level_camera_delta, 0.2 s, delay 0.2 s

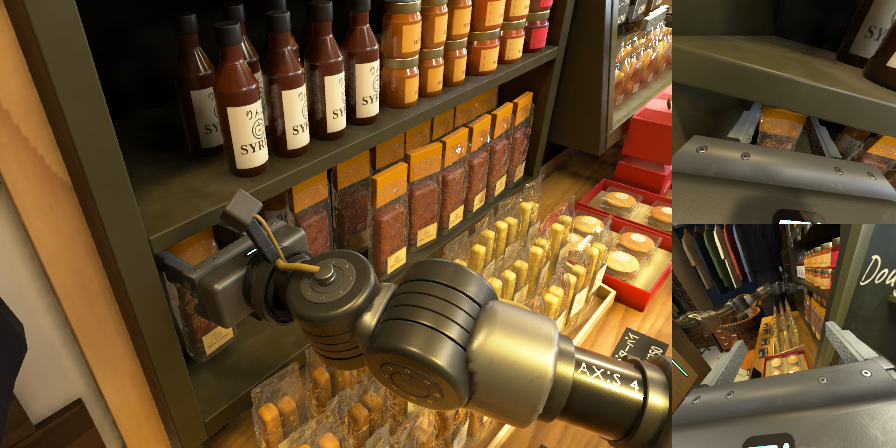R 569 216 871, -75 7 -66, -66 -5 75, 110. L -164 305 431, -75 12 65, 65 0 76, 61. Camera 476, -2 55 83, 100 4 0

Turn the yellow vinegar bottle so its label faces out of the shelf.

R500500500 L542499512500502500491
